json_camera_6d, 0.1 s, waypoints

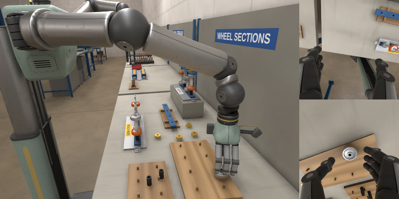R 242 202 618, 5 93 35, -22 35 -91, 71, tips 0 -45 145, 23 43 146, 0 44 146, -23 44 147. L -117 -252 1232, 5 94 35, 18 34 -93, 126, tips 0 76 145, 23 -74 147, 0 -74 147, -23 -74 147. Base. Camera 488, -5 -94 -35
{"right": {"position": [0.242, 0.202, 0.618], "rotation": [0.975, 0.031, -0.222, -0.218, 0.355, -0.909], "gripper": 0.071, "thumb": [0.000, -0.045, 0.145], "index": [0.023, 0.043, 0.146], "middle": [0.000, 0.044, 0.146], "ring": [-0.023, 0.044, 0.147]}, "left": {"position": [-0.117, -0.252, 1.232], "rotation": [0.983, -0.110, 0.146, 0.175, 0.337, -0.925], "gripper": 0.126, "thumb": [0.000, 0.076, 0.145], "index": [0.023, -0.074, 0.147], "middle": [0.000, -0.074, 0.147], "ring": [-0.023, -0.074, 0.147]}, "base": [0.000, 0.000, 0.000]}

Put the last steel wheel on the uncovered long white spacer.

{"right": {"position": [0.242, 0.202, 0.618], "rotation": [0.974, 0.029, -0.223, -0.219, 0.354, -0.909], "gripper": 0.072, "thumb": [0.000, -0.045, 0.145], "index": [0.023, 0.044, 0.146], "middle": [0.000, 0.044, 0.146], "ring": [-0.023, 0.044, 0.147]}, "left": {"position": [-0.117, -0.252, 1.232], "rotation": [0.983, -0.104, 0.148, 0.175, 0.334, -0.926], "gripper": 0.126, "thumb": [0.000, 0.076, 0.145], "index": [0.023, -0.074, 0.147], "middle": [0.000, -0.074, 0.147], "ring": [-0.023, -0.074, 0.147]}, "base": [0.000, 0.000, 0.001]}
